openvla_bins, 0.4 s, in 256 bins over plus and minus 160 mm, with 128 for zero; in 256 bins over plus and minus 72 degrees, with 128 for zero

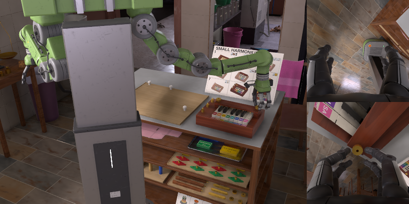R 547 16 1736, 10 88 46, -12 -44 89, 32, tips 18 -24 146, 18 24 147, -18 23 146, -18 -23 146. L -624 -121 1848, 3 89 45, 99 -10 13, 126, tips 18 74 147, 18 -74 147, -18 -74 147, -18 74 147. Base. Camera 1715, -4 -89 -45

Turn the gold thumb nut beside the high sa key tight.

121 124 136 125 50 88 65 128 128 128 128 128 128 128 128 128 128 128 128 128 128 128 128 128 128 255 128 128 128 128 128 128 128 128 128 128 128 128 128 128 128
